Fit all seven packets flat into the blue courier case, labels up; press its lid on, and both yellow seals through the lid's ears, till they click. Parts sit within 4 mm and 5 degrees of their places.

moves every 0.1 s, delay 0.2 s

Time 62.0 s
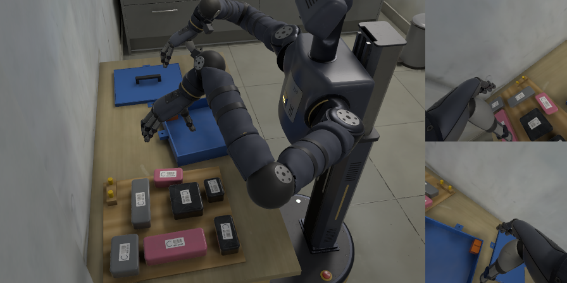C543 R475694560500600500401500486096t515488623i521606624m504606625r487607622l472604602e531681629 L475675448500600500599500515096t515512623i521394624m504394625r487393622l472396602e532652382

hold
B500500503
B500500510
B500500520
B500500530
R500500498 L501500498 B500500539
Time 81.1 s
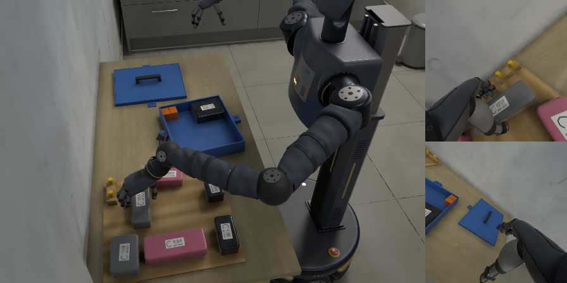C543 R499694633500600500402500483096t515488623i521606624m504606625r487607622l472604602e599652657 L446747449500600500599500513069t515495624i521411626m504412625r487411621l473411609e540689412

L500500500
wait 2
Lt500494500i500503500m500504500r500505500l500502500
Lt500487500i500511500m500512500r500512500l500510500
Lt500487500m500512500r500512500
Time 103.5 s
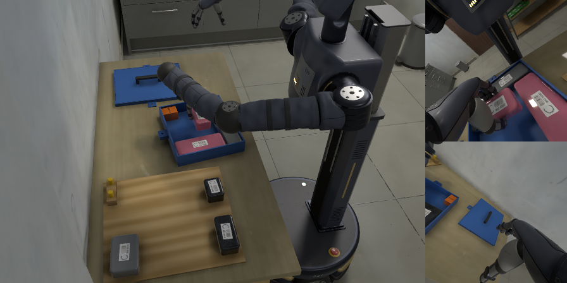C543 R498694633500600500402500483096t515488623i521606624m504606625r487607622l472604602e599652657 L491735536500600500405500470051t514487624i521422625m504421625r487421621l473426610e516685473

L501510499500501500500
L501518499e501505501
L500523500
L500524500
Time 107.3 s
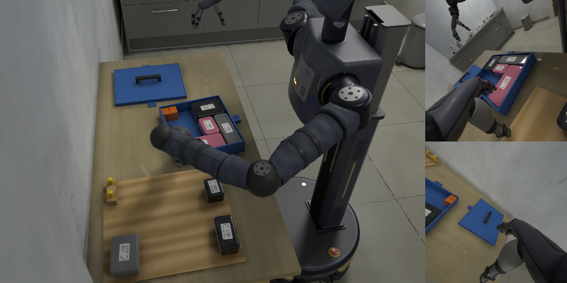C543 R498694633500600500402500483096t515488623i521606624m504606625r487607622l472604602e599652657 L477736487502599513486513402089t515505625i521401626m504401626r487401622l472401605e536688416

L476500444498465500500e523490478
L475500444497464499500
L475500444497464499500
L476500445498465499500
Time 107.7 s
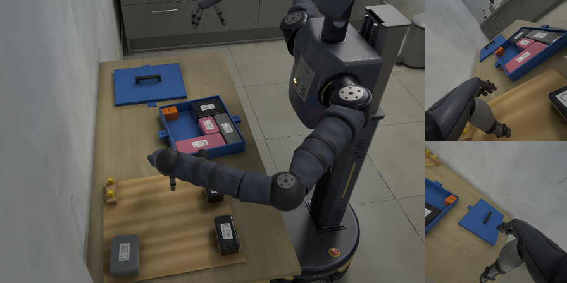C543 R499694633500600500402500483096t515488623i521606624m504606625r487607622l472604602e599652657 L467736461497600509539510408089t515505625i521401626m504401626r487401622l472401605e547685405

L476500445498465498500
L475500444498465498500e501486498
L475500444498464498500e494488502
L475501445498465498500e490492506
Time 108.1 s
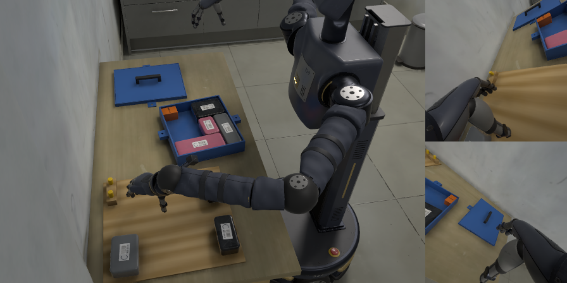C543 R499694633500600500402500483096t515488623i521606624m504606625r487607622l472604602e599652657 L456736436496600504581506442089t515505625i521401626m504401626r487401622l472401605e552681400

L477504449498467498500
L479506454499470498500
L485509468499479498500
L491510482499488499500
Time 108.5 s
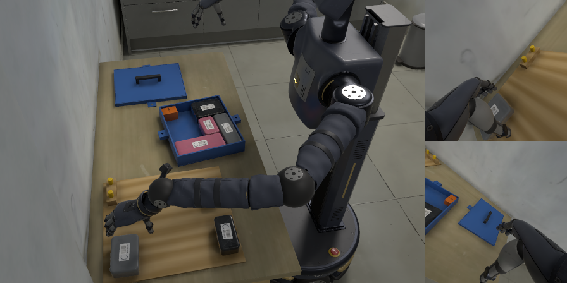C543 R499694633500600500402500483096t515488623i521606624m504606625r487607622l472604602e599652657 L446737412498600501600502491089t515505625i521401626m504401626r487401622l472401605e549677403

L496507493
L499502499499499500500
L500500500
hold
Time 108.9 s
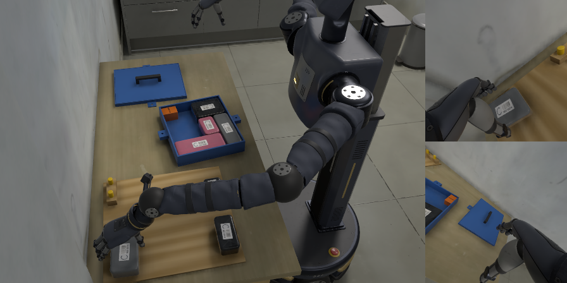C543 R498694633500600500402500483096t515488623i521606624m504606625r487607622l472604602e599652657 L441740402500600501599500513089t515505625i521401626m504401626r487401622l472401605e544678406

L500502501
L500508501500501500500
L501515501
L500519500500501499500
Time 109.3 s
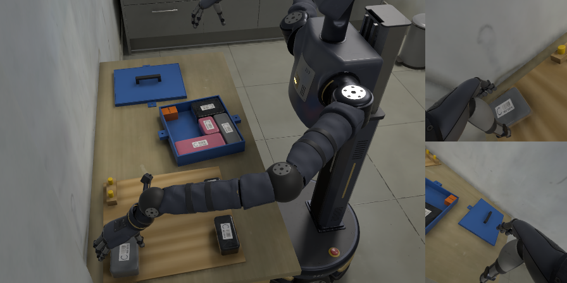C543 R499694633500600500402500483096t515488623i521606624m504606625r487607622l472604602e599652657 L441740402500600500599500513089t515505625i521401626m504401626r487401622l472401605e544678406

L500519500
L500513501
L500506500
hold
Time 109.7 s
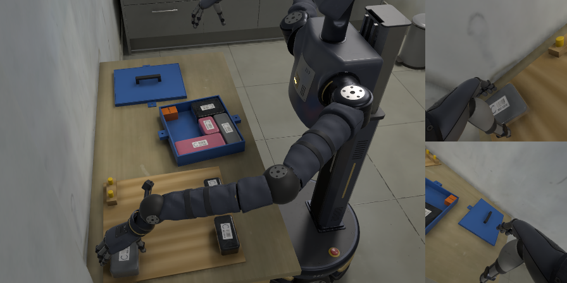C543 R499694633500600500402500483096t515488623i521606624m504606625r487607622l472604602e599652657 L441748402501600500599499512089t515505625i521401626m504401626r487401622l472401605e543682408

hold
hold
Lt500492500i500508500m500508500r500508500l500506503
Lt500489500i500511500m500511500r500512500l500509504
Lt500489500i500511500m500511500r500512500l500510504
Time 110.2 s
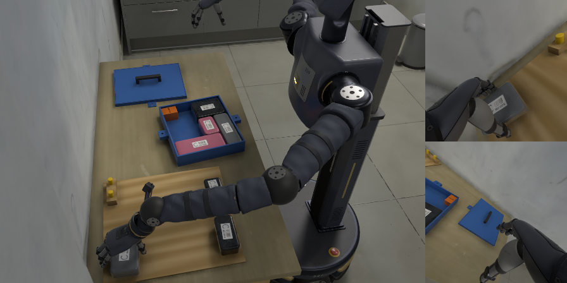C543 R499694633500600500402500483096t515488623i521606624m504606625r487607622l472604602e599652657 L441749402501600500599499512089t515505625i521402626m504401626r487401622l472401605e543683408

Lt500501500i500498500m500499500r500503500l500505502
Lt500490501i500502501m500499500l500501500
Lt501477500i500508501m500502500r500502500
Lt501470498i500514500m500507499r501504500
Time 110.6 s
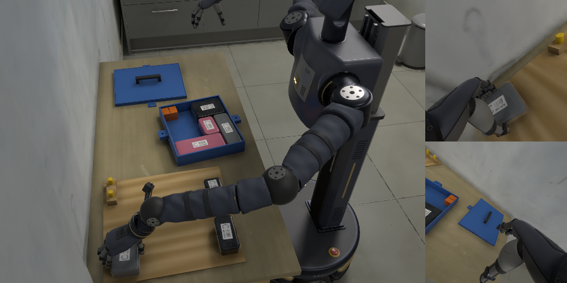C543 R499694633500600500402500483096t515488623i521606624m504606625r487607622l472604602e599652657 L441749402501600500599499512076t515499624i521409626m504409626r487411622l472411609e543683408

Lt501473498i500515500
L500495500t500473497i500517499m500509499l499498499
L500486500
L502473504500501501500r500505500e504482493
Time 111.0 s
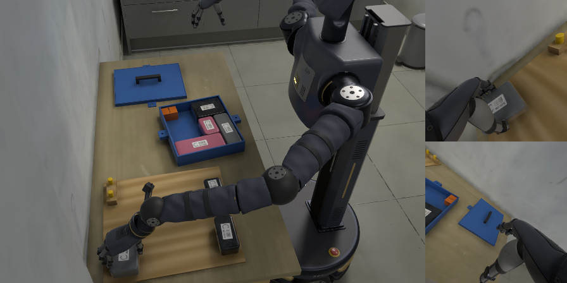C543 R498694633500600500402500483096t515488623i521606624m504606625r487607622l472604602e599652657 L441749402501600500599499512071t516495625i521409626m504409625r487410622l473414610e543683408

L504461512500504501500i499516500e508478490
L507463526500508500500e508480491
L512478543500513499500e510488492
L515490554500516499500e507493494
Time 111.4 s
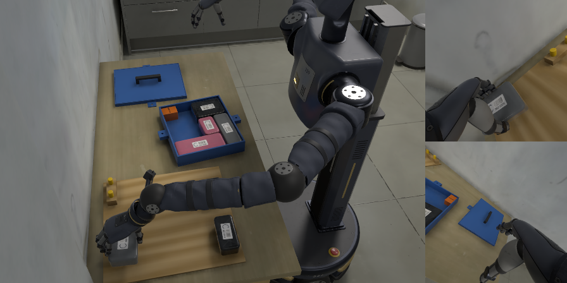C543 R499694633500600500402500483096t515488623i521606624m504606625r487607622l472604602e599652657 L442736406499600500600501507071t516495625i521409625m504410625r487410622l473415610e545677406

L516497557500517500500
L516499557500517500500
L516500557501517500500
L516500557501518500500
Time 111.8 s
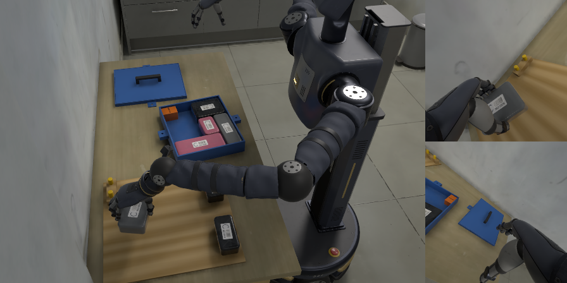C543 R498694633500600500402500483096t515488623i521606624m504606625r487607622l472604602e599652657 L449732429500600499599500483071t516495625i521409625m504410625r487410622l473415610e548673403

L516500557500518499500e491499507
L516500558500517499500e489497509
L515499558501517500500e487499511
L515499557501517500500t499472497i500516500r501505500e484500514
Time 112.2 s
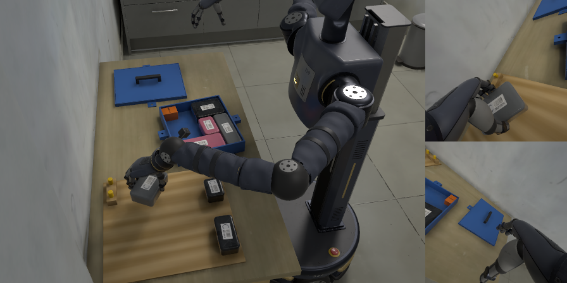C543 R498694633500600500402500483096t515488623i521606624m504606625r487607622l472604602e599652657 L455732455500600499591500458071t516495625i521409625m504410625r487410622l473415610e546674404

L515499557500518500500
L516500557500518500500
L516500557501517500500
L516499557501517500500e479501525
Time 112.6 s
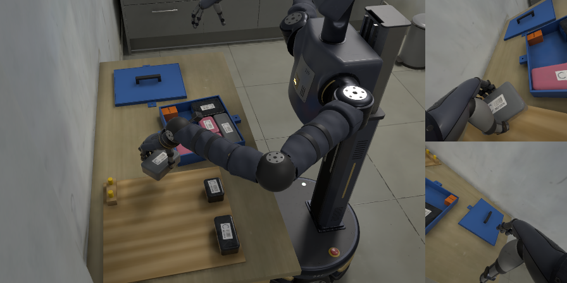C543 R499694633500600500402500483096t515488623i521606624m504606625r487607622l472604602e599652657 L462732480500600499576500435071t516495625i521409625m504410625r487410622l473415610e539673410

L516499557500517500500e478500529
Re501500500 L516500557500517500500e479503530
L516501557501517500500e479505534
L515501554501516500500e482505533
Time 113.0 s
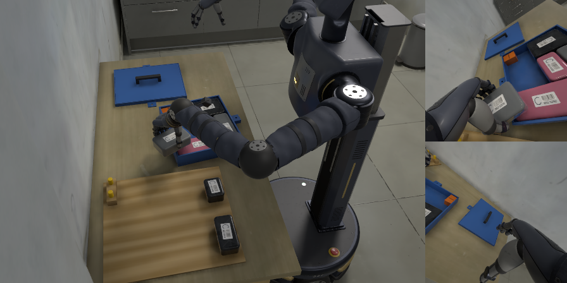C543 R498694633500600500402500483096t515488623i521606624m504606625r487607622l472604602e599651657 L469732506500600499556500417071t515495625i521409625m504410625r487410622l473415610e530674421

L514501550500515500500
L511504539500512500500
L507505525501508500500
L504505512501504500500
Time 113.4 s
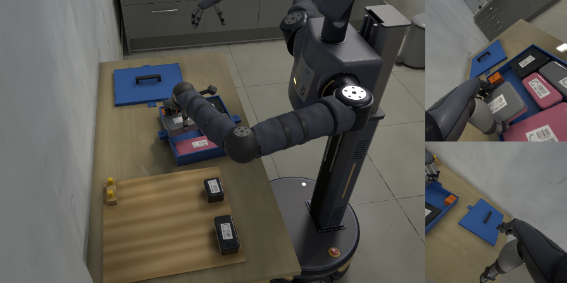C543 R498694633500600500402500483096t515488623i521606624m504606625r487607622l472604602e599652657 L475733529500600499535500406071t515495625i521409625m504410625r487410622l473414610e522677436

L502502504
hold
hold
hold
